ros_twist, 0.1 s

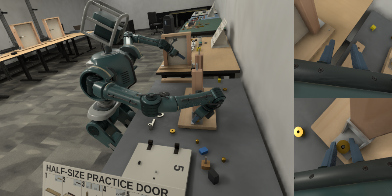R 519 -103 787, -44 27 -86, 53 85 -1, 29. L 374 553 935, 70 31 -65, 41 -91 1, 38. Base. Camera 568 -900 1378, -32 82 -48, 95 29 -14

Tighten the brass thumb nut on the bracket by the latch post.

right_twist: {linear: {x: -0.001, y: 0.009, z: -0.010}, angular: {x: -0.06, y: -0.07, z: -2.06}}
right_gripper: {position: 0.022}
left_twist: {linear: {x: 0.000, y: 0.000, z: 0.000}, angular: {x: 0.00, y: 0.00, z: 0.00}}
left_gripper: {position: 0.038}
cmd_vel: {linear: {x: 0.000, y: 0.000}, angular: {z: 0.00}}
